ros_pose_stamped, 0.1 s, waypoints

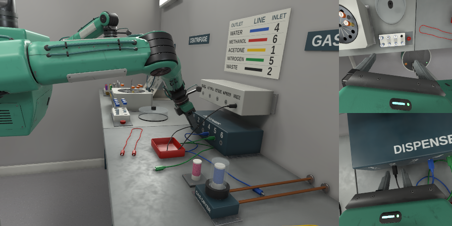R 739 79 58, 50 0 -86, 0 -100 0, 32. L 402 397 309, 10 -2 -99, -25 -97 0, 110. Base. Camera 315 -828 360, 31 92 -25, 95 -30 6
right_pose: {position: {x: 0.7391, y: 0.0791, z: 0.0584}, orientation: {x: 0.965, y: 0.001, z: 0.261, w: 0.000}}
right_gripper: {position: 0.0316}
left_pose: {position: {x: 0.4023, y: 0.3974, z: 0.3089}, orientation: {x: 0.991, y: -0.126, z: 0.051, w: 0.004}}
left_gripper: {position: 0.1100}
base: {forward: 0.0000, left: 0.0000, turn_left: 0.000}

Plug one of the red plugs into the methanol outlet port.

right_pose: {position: {x: 0.7174, y: 0.0739, z: 0.0789}, orientation: {x: 0.965, y: 0.003, z: 0.261, w: -0.002}}
left_pose: {position: {x: 0.4023, y: 0.3975, z: 0.3089}, orientation: {x: 0.991, y: -0.126, z: 0.050, w: 0.004}}
base: {forward: -0.0004, left: 0.0000, turn_left: 0.000}
